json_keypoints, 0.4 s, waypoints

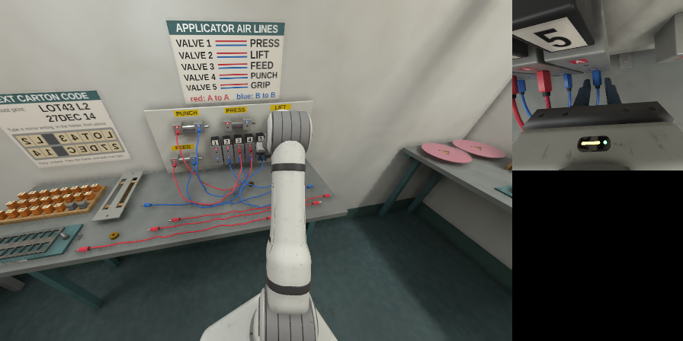R 680 -310 84, 47 -2 -88, -31 -94 -15, 26. Base. Head -29 37. Camera 0 108 601, 70 -39 -60, -49 -87 0
{"arm": {"points": [623.2, -307.9, 189.9, 687.3, -288.4, 87.8, 672.8, -331.9, 80.9]}, "base": [0.0, 0.0, 0.000], "head": [-0.508, 0.645]}

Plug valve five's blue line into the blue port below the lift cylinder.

{"arm": {"points": [500.8, -256.8, 268.9, 566.3, -253.8, 165.8, 543.2, -293.7, 160.4]}, "base": [-0.1, 0.0, 0.000]}
